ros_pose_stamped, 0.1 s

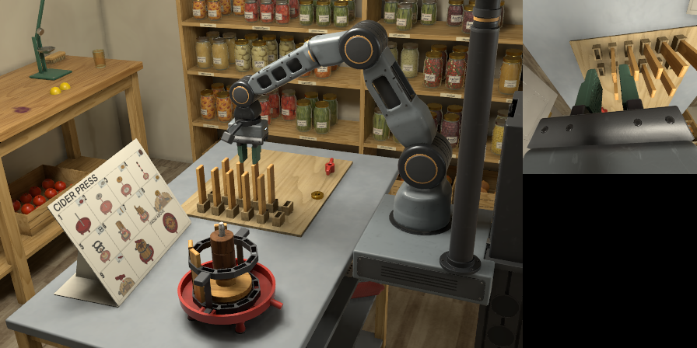R 527 8 250, 1 1 -100, 100 8 1, 26. Base. Camera -177 1420 971, 39 -81 -44, -91 -41 -5
pose: {position: {x: 0.5267, y: 0.0084, z: 0.2497}, orientation: {x: -0.679, y: -0.734, z: -0.007, w: 0.002}}
gripper: {position: 0.0262}
base: {forward: 0.0000, left: 0.0000, turn_left: 0.000}

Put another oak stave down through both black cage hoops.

pose: {position: {x: 0.5289, y: -0.0433, z: 0.2127}, orientation: {x: -0.698, y: -0.716, z: -0.001, w: 0.000}}
